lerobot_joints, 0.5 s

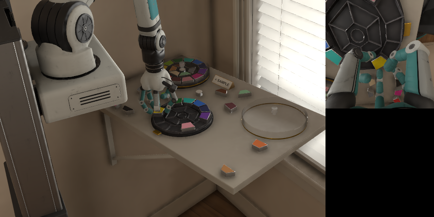R joints -41 53 118 1 8 -98, 363 269 34, 0 0 -100, -75 66 0, 42, tips 0 -29 146, 26 -9 108, 17 23 147, -17 23 147, -25 -9 108. Torso joints 874. Base. Camera -103 -1139 956, 27 80 -53, 93 -37 -8
{"j1.pos": -41.5, "j2.pos": 53.4, "j3.pos": 118.4, "j4.pos": 1.0, "j5.pos": 8.4, "j6.pos": -98.5, "grip.pos": 26, "thumb_x.pos": 0.0, "thumb_y.pos": -28.6, "thumb_z.pos": 146.2, "index_x.pos": 25.7, "index_y.pos": -8.6, "index_z.pos": 108.2, "middle_x.pos": 17.1, "middle_y.pos": 23.1, "middle_z.pos": 146.6, "ring_x.pos": -17.0, "ring_y.pos": 23.5, "ring_z.pos": 146.9, "little_x.pos": -25.5, "little_y.pos": -8.7, "little_z.pos": 108.1, "t1.pos": 874.2, "forward.pos": 0.0, "left.pos": 0.0, "turn_left.pos": 0.0}

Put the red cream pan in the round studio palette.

{"j1.pos": -42.7, "j2.pos": 48.5, "j3.pos": 120.6, "j4.pos": 0.7, "j5.pos": 11.0, "j6.pos": -97.9, "grip.pos": 26, "thumb_x.pos": 0.0, "thumb_y.pos": -28.5, "thumb_z.pos": 146.1, "index_x.pos": 26.0, "index_y.pos": -8.8, "index_z.pos": 108.9, "middle_x.pos": 17.0, "middle_y.pos": 22.8, "middle_z.pos": 146.6, "ring_x.pos": -17.1, "ring_y.pos": 23.1, "ring_z.pos": 147.1, "little_x.pos": -25.7, "little_y.pos": -8.4, "little_z.pos": 108.8, "t1.pos": 874.2, "forward.pos": -0.2, "left.pos": -0.1, "turn_left.pos": 0.0}
